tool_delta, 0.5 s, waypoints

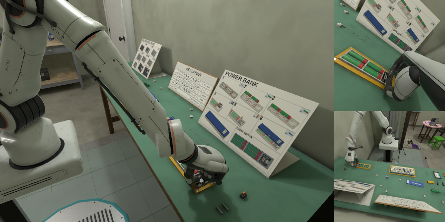R 102 545 443, -2 100 1, 89 1 46, 0, tips 24 51 155, 26 79 157, 9 64 89, -15 61 80, -31 59 72. Base. Camera 557, -2 50 86, 100 3 0

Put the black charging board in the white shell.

R500500500500500500504t500496500i500503500m500500500r500500500l501500500
